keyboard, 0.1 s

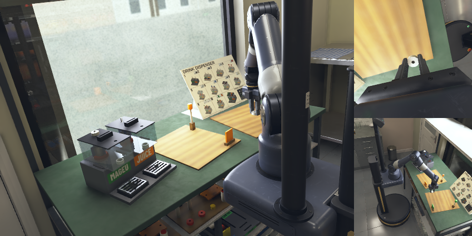R 305 522 1280, 1 100 0, 49 0 -87, 27. Base. Camera 620, -5 37 93, 99 13 0

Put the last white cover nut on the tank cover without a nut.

> a22 r9 s7 q4 x27
